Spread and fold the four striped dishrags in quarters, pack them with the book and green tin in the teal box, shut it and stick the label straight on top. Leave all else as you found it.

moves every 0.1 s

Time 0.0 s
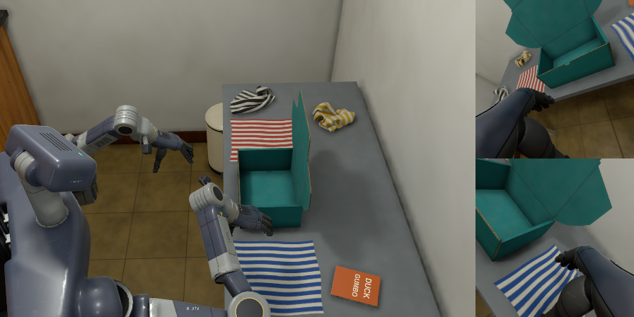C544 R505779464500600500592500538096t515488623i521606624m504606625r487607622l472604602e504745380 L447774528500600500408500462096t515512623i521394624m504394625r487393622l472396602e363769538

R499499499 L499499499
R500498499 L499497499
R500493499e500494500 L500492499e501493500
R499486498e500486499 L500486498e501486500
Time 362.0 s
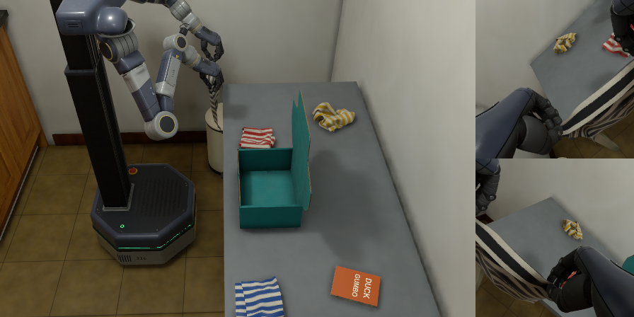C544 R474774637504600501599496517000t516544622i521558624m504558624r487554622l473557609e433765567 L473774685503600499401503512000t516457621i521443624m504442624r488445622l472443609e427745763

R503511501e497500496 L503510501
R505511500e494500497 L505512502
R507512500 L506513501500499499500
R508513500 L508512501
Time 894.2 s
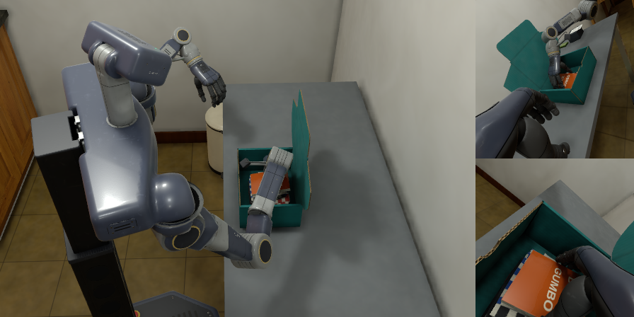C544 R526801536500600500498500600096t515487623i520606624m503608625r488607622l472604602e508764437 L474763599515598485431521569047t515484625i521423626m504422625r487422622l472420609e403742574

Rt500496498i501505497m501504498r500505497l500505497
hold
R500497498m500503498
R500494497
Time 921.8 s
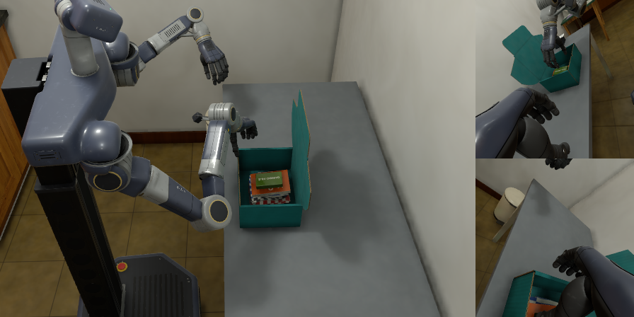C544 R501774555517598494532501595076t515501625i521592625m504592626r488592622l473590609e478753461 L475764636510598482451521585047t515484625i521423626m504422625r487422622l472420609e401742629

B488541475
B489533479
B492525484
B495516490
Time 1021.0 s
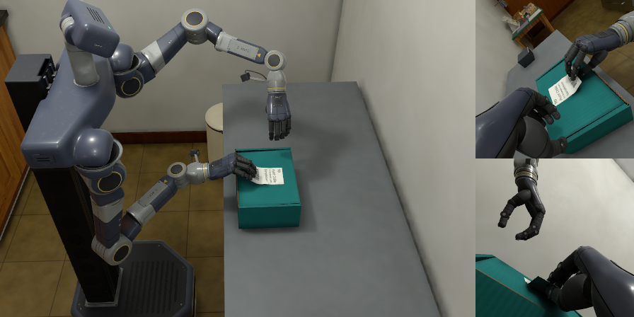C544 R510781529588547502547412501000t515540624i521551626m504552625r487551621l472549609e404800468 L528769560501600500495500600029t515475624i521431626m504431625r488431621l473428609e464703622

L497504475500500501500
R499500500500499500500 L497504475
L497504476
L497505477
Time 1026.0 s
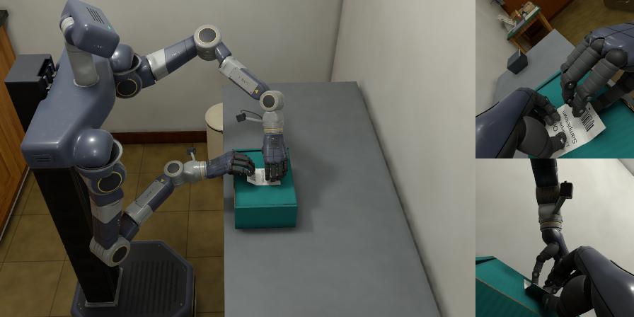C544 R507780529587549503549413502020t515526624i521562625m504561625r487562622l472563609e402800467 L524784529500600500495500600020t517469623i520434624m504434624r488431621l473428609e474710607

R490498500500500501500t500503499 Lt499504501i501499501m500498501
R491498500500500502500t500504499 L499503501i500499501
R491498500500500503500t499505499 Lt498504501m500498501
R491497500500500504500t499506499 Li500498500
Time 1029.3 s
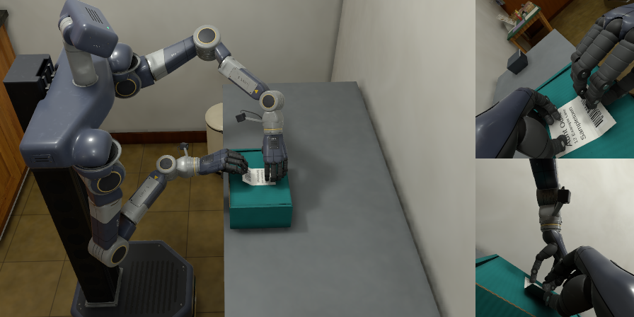C544 R502779529582557503557418502017t515531624i521563626m504563625r487563622l472565609e402800467 L524784528500600500495500600026t516473624i521432625m505433624r488431621l473428609e474710607

R498498499500500502500t500499500m500501500l500501500
R498498499500500503500t500498500i500501500m500501500r500501500l500501500
R498498500500500503500t500499500r500501500
R499498500500500502500t500499500i500501500m500501500r500501500l500501500
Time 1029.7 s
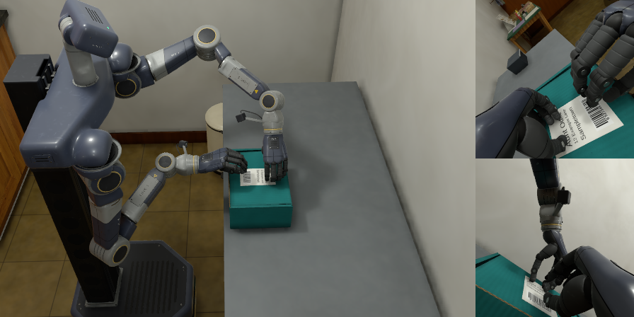C544 R501778529580560503560420502019t515529624i521564626m504564625r487564622l472567609e403800467 L524784528500600500495500600026t516473624i521432625m505433624r488431621l473428609e474710607

R499499499500500502500
R499499499
hold
hold
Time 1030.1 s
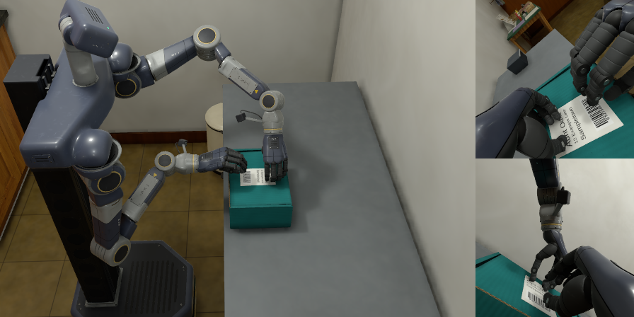C544 R500778529579561503561421502020t515529624i521564626m504565625r487565622l472567609e403800467 L524784528500600500495500600026t516473624i521432625m505433624r488431621l473428609e474710607

R496499500500500501500
R493498499500500502500t500501500i500499500r500499500l500498500
R489498499500499503500t501505499i499497499m500499500
R485498500500498505500t500503500i500497500m500497500r500497500l500497500
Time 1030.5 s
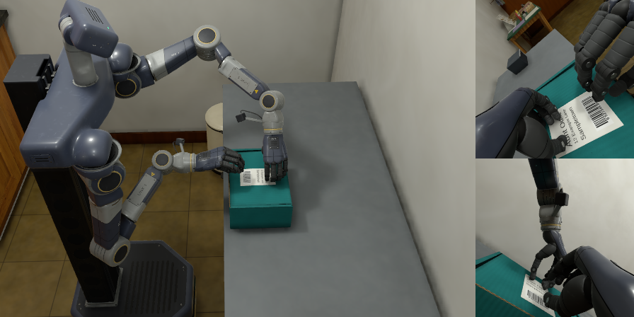C544 R497777529577563503563423503018t515530624i521563625m504564625r487564622l472566609e403800467 L524784528500600500495500600026t516473624i521432625m505433624r488431621l473428609e474710607

R483499500499498506500t500504499i500498500m500499500
R482499500499497507500t500501500i500498500m500498500r500497500l500498500
R481501500499496509500t500502500
R481504501499496510500t500506499i500497499r500498500l500498500
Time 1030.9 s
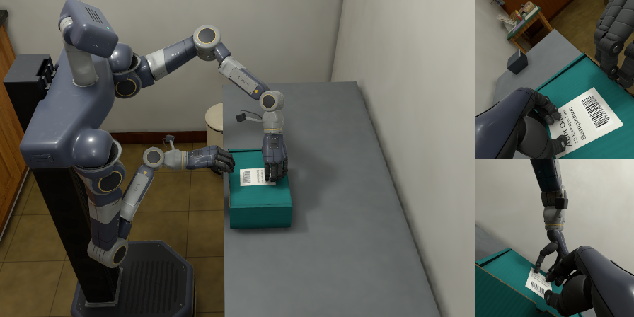C544 R489777529569572506572430507013t515534624i521560625m504562625r487561622l472563609e402800465 L524784528500600500495500600026t516473624i521432625m505433624r488431621l473428609e474710607

R483508501499496510500t500499500i500500501
R485512502499496510500t500503499i500498500m500499500r500498500l500498500 L500508501
R490514501499498507500t500499501m500497500
R496516500t500501500m500499500r500498500l501498500
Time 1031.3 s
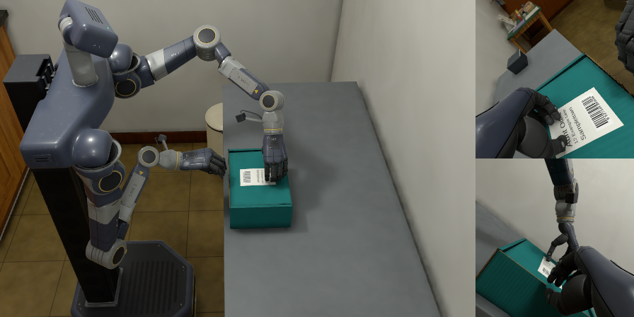C544 R482782530559581508580441511008t515536624i521558625m504560625r487559622l472561609e401800464 L524784528500600500495500600026t516473624i521432625m505433624r488431621l473428609e475710607

R500519500t500505499i500497499m500499500 Lt499499500
R502520499t500499500i500501500
R504518499t500503500i500499500m500499500
R504515500t500498501i500500501m500497500
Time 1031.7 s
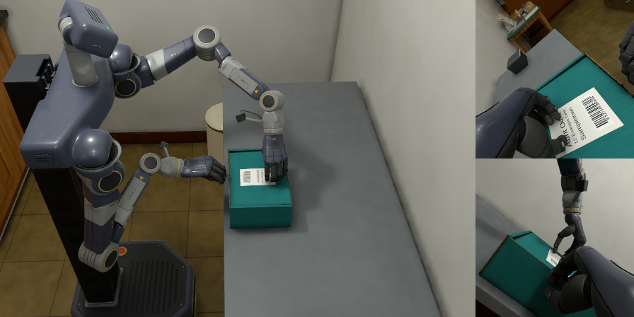C544 R483791530558581508580441511006t515537624i521558625m504559625r487558622l473560609e396798461 L524784528500600500495500600026t516473624i521433625m505433624r488431621l473428609e475710607

R505510500t500501500i500499500m500499500
R506506500t500499500m500498500
R504502500
Rt500499501
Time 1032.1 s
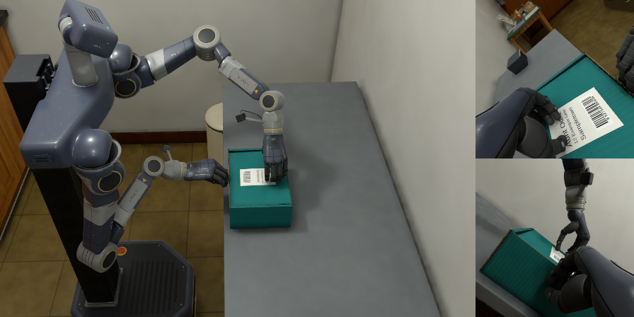C544 R485794530559581508580441511004t515537624i521557625m504556625r487558622l473560609e396798461 L524784528500600500495500600026t516473624i521432625m505433624r488431621l473428609e475710607

Rm500501501
R501501500500499501500
hold
Rm500502501
hold
Rm500503501 L500506502
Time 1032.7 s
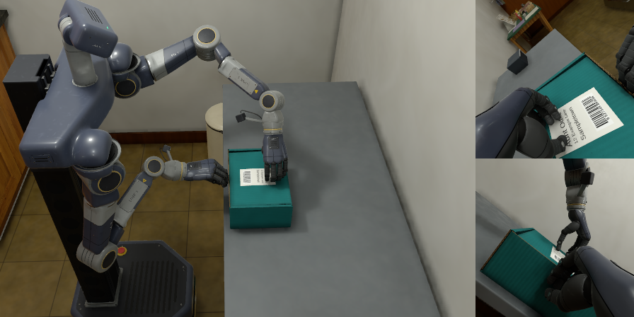C544 R485794530558581508580441512004t515537625i521557625m504556625r487558622l473560609e396798461 L524784528500600500495500600026t516473624i521432625m505433624r488431621l473428609e475710607

L499505502
L497505501
L495505501
Rm499504502 L493504501t499500500
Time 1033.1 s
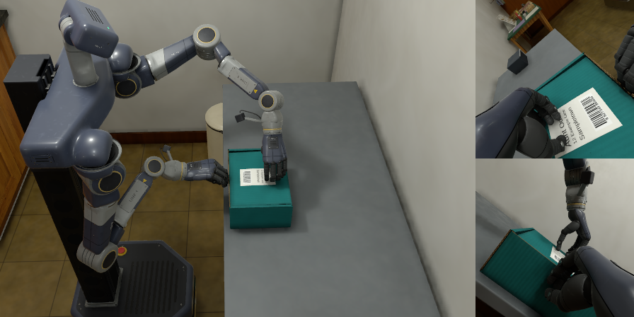C544 R485794530558581508580441512004t515537625i521557625m504555625r487557622l473560609e396798461 L523784529500600500494500600025t514472624i521432625m504433624r488431621l473428609e474709607

Rm499505502 L491504500
L491504500t501501501
L491505500
Rm500505502 L491504500t501502501i500499501
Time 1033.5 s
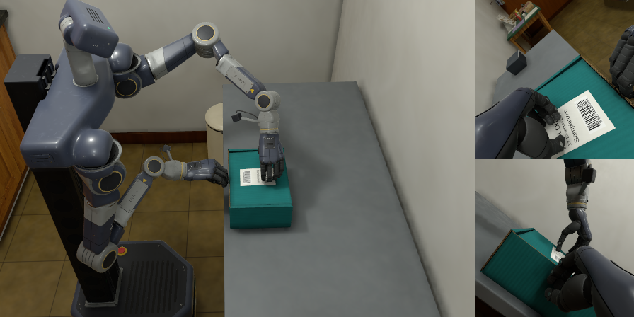C544 R485794530558581508580441512004t515537625i521557625m504556625r487557622l473560609e396798461 L521784529501600500495500600024t513472624i521433625m504433625r488431621l473428609e473708608

Rm500506502 L491504500i500499500
L491504500
L491505500m500499500
L491504500
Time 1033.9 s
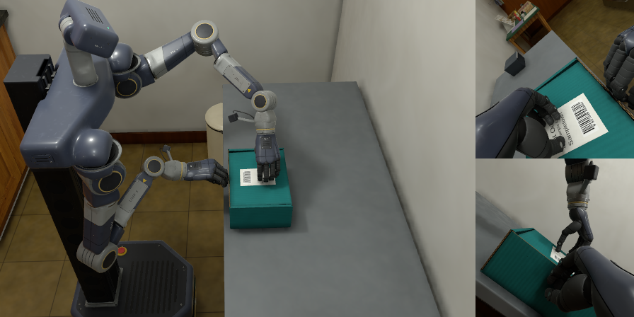C544 R485794530558581508580441512004t515537625i521557625m504556625r487557622l473560609e395798460 L518784529500600500495500600026t512473624i521432625m504433625r488431621l473428609e473707609

Rm500506502 L492504500
L492504500
L491504500
Rm500507502 L491504500
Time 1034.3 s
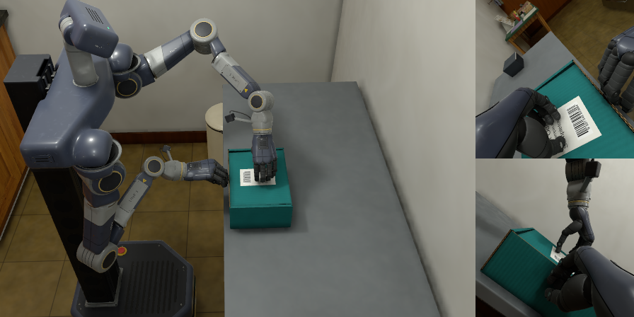C544 R485794530558581508580441512004t515537625i521557625m504556625r487557622l473560609e395798460 L515784528500600501495499600026t512473624i521432625m504432625r488431621l473428609e472706610

L492504500
L492504500
L491504500
R501501500500500500500 L491504500
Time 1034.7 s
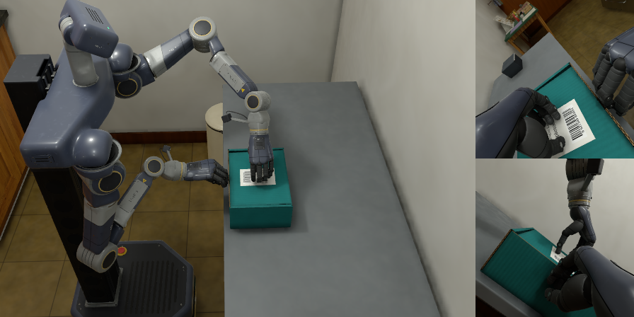C544 R485794530558581508580441512005t515537625i521557625m504556625r487557622l473560609e395798460 L513784528500600501495499600026t512473624i521432625m504432625r488431621l473428609e471705611

L492504500
hold
Rm499507503
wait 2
R502500500
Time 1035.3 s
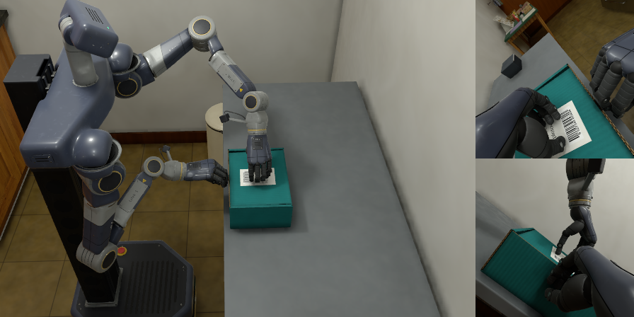C544 R485794530558581508580441512005t515537625i521557625m504557626r487557622l473560609e395798460 L511785528500600501495499600026t513473624i521432625m504432625r488431621l473428609e471704611

R503500500
R505500499
R506500499
R507500500
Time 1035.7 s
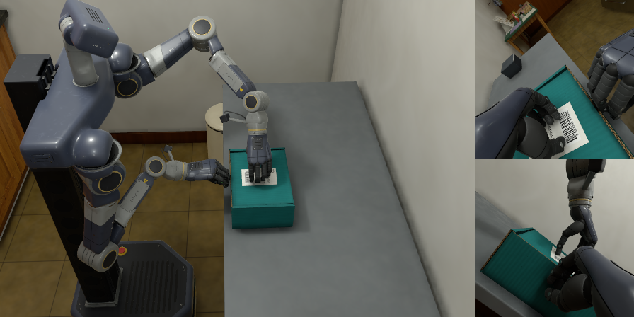C544 R486794530558581508580441512005t515537625i521557625m504557626r487557622l473560609e396798461 L511785528500600501495499600026t512473624i521432625m504432625r488431621l473428609e471704611

R507500500
R506500499
R506500499m500505501
R507500500m500505501
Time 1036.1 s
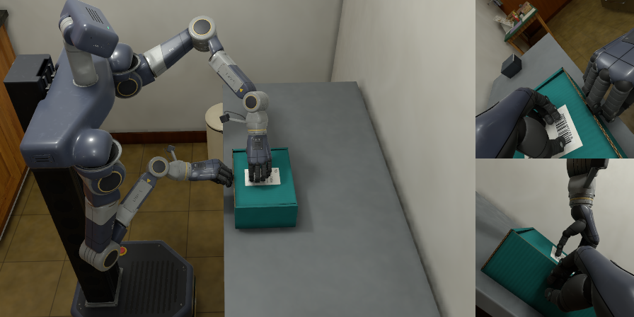C544 R489794530558581508580441512005t515537625i521557625m504558626r487557622l473560609e397799462 L511785528500600501495499600026t513473624i521432625m504432625r488431621l473428609e471704612

R508500500
R507500500 L498504500
R506500500m500504502
R507500500m500505502
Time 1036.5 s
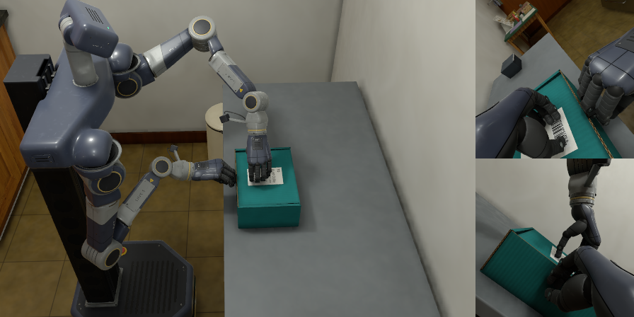C544 R491794530558581508580441512005t515537625i521557625m504557625r487557622l473560609e398799463 L511785528500600501495499600027t512473624i521432625m504432625r488431621l473428609e471704611

R508500500
R507501500
R505501499
R503501499
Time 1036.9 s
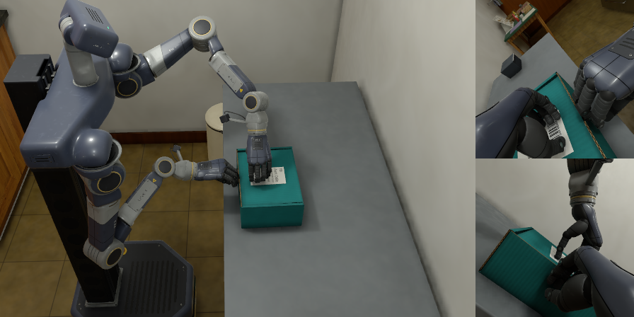C544 R493794530558581508580441512004t515537625i521557625m504556625r487557622l473560609e399799465 L511785528500600501495499600027t512473624i521432625m504432625r488431621l473428609e471704611

hold
Rm500507503
R502501500
hold
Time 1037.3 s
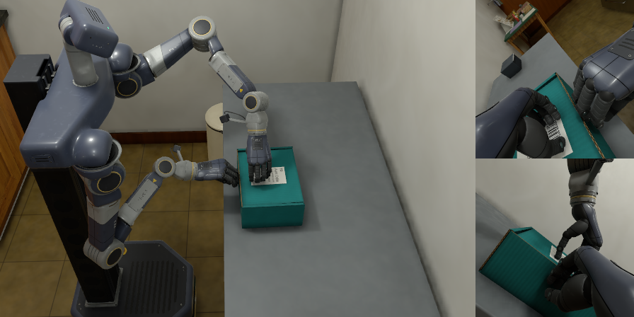C544 R493794530558581508580441512005t515537625i521557625m504557626r487557622l473560609e399799465 L511785528500600501495499600027t512473624i521432625m504432625r488431621l473428609e471704611

Rm499506502
hold
hold
hold
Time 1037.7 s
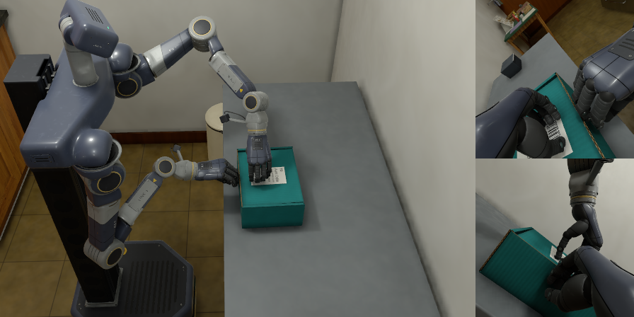C544 R493794531558581508580441512005t515537625i521557625m504557625r487557622l473560609e399799465 L511785528500600501495499600027t512473624i521432625m504432625r488431621l473428609e471704611

hold
R500498499500500501500 L498500500
R499496499500500502500t500499500i500501501m500507502 L498497500
R497492499500500502500 L499491500
